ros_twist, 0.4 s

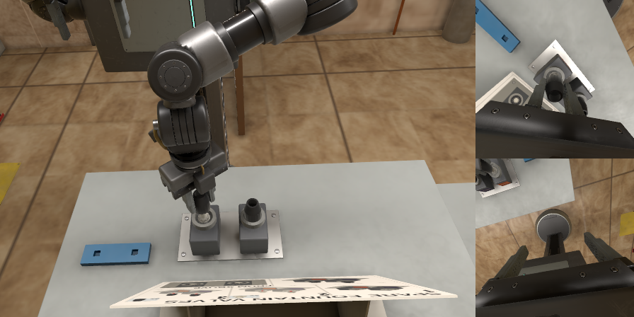R 300 -90 1219, 0 0 -100, 0 -100 0, 110. L 538 108 988, -1 1 -100, -60 80 1, 33. Base. Camera 977 211 1581, -68 -4 -73, -2 100 -4

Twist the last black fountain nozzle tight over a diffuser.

right_twist: {linear: {x: 0.000, y: 0.000, z: 0.000}, angular: {x: 0.00, y: 0.00, z: 0.00}}
right_gripper: {position: 0.110}
left_twist: {linear: {x: 0.003, y: -0.001, z: -0.001}, angular: {x: 0.00, y: 0.00, z: 0.00}}
left_gripper: {position: 0.000}
cmd_vel: {linear: {x: 0.000, y: 0.000}, angular: {z: 0.000}}
